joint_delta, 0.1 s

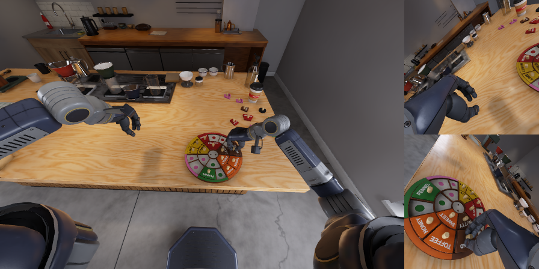R joints 51 51 -72 97 66 -75 -30, 490 -137 995, 4 -4 -100, 48 88 -2, 7, tips 15 34 125, 24 56 126, 6 57 125, -10 40 64, -21 39 58. L joints 78 100 -79 119 78 -67 45, 446 273 1152, 0 0 -100, -100 1 0, 15, tips 15 -32 125, 24 -62 126, 6 -62 125, -9 -40 66, -21 -39 59. Torso joints 673. Base. Camera 111 3 1531, 65 2 -76, 3 -100 0

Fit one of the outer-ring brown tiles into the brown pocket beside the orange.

R504491494495493507492498t500501500i500499500m500500500r500500500l500500501 Lt500500500i500500500m500500500r500500500l500500500 B500500500
